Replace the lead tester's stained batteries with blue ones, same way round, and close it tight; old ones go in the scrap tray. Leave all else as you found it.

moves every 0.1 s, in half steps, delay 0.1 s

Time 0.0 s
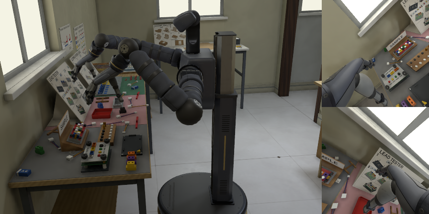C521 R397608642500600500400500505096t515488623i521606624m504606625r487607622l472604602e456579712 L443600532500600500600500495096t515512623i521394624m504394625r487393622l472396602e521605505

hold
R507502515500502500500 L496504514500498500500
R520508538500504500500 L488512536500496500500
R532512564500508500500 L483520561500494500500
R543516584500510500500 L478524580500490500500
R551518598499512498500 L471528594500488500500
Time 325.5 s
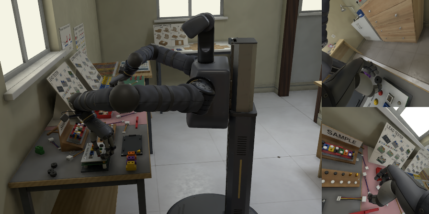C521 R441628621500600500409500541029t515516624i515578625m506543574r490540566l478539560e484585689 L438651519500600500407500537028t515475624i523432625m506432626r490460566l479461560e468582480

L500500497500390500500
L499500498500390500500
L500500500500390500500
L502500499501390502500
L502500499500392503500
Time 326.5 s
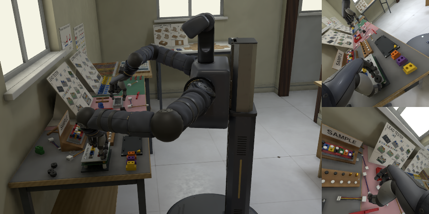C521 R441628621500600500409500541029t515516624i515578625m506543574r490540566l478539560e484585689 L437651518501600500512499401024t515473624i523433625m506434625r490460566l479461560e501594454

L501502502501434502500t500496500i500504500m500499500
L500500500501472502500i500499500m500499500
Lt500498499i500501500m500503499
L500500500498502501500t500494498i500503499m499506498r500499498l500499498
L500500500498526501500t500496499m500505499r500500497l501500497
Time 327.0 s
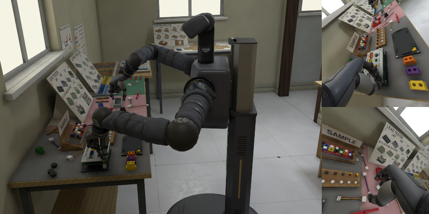C521 R441628621500600500409500541029t515516624i515578625m506543574r490540566l478539560e484585689 L438651518500600500549500413020t516470624i524435625m507435625r490460566l479461560e511600450

L502500499500562500500t500495499r500500497l501500497
L502500499500588500500t500494499i499503499r500500497l501499497
L500500500500602500500t500494498i499504499m500505498r500500497l501500498
L500500500500608500500t500493498i499505499m499506498r500500497l500500498
L500500500500610500500t500492498r500500497l500500498
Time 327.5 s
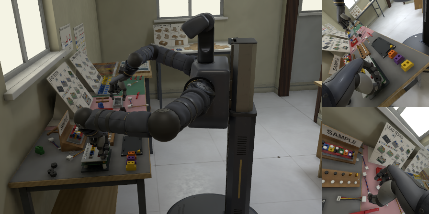C521 R441628621500600500409500541029t515516624i515578626m506543574r490540566l478539560e484585689 L438651518500600500481500402018t516468624i524436625m507436625r490460561l479460555e499595454

L502500499500610500500t500493498l500500498
L502500499499610498500t499496498i500502499m500504498r500499497l500499498
L503500500499610498500
L501500502500610500500t500495499r499499499l500499499e440482557
L500500500500610500500t500493499r499499499l500499499
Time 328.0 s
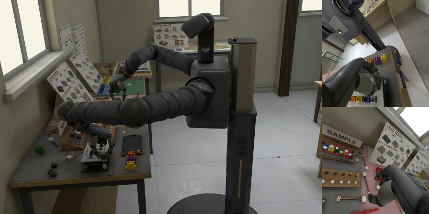C521 R441628621500600500409500541029t515516624i515578626m506543574r490540566l478539560e484585689 L438652518500600501406500467018t515470624i524438625m506437625r491459557l479460552e477590469

L500498500498610501500t500491498
L501498502498610501500t500493498m501502500r500499499l500499499e474478537
L503500500498610501500t499492498r500498499e486470527
L502498499500610500500t499491498i499502500m500503499e495462519
L503500497500610500500t499490497m500504498
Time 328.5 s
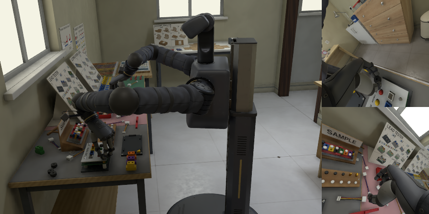C521 R441628621500600500409500541029t515516624i515578626m506543574r490540566l478539560e484585689 L437652519500600500424500565018t516470624i524437625m506437625r490457556l478458551e468584480

L503500497498610501500e514478491
L503500497500610500500t499489497i500503499m500504499
L503500497500610500500t499488497
L505500496501610502500
L505500496501610502500t498489497
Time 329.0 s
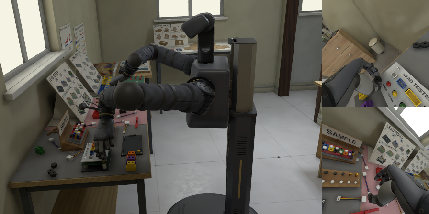C521 R441628621500600500409500541029t515516624i515578625m506543574r490540566l478539560e484585689 L437651519501600500518500598017t516470624i523438625m506438625r490457556l478458551e472580476

L503500497501610502500
L503500497501610502500e595558420
L502500496501608502500
L502500496501606502500
L502500496501600502500
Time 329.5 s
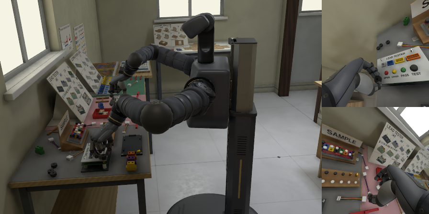C521 R441628621500600500409500541029t515516624i515578625m506543574r490540566l478539560e484585689 L438652519501600499593499536017t517470624i524438625m506438625r490457556l478458551e494590457

L502500496503594500500
L500500497504562502500t499496499i500502500m500502499
Lt500501500i500501500m500501500
Lt500503500i500499500m500499500
Lt499504500i500498500m500497500
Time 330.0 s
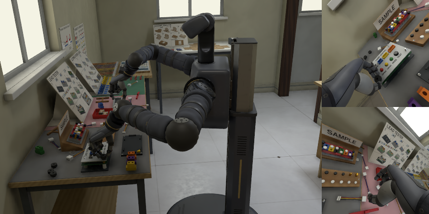C521 R441628621500600500409500541029t515516624i515578625m506543574r490540566l478539560e484585689 L438651518501600499598499481019t518470624i524436625m506437626r490457556l478458551e511600450

Lt499503500i500497500m500497500
L500498500501500502500
Lm500497500r500501501l500501501
L501498502500472500500t499501500r500501502
L501498502500434500500i500499500r500502506l501502505
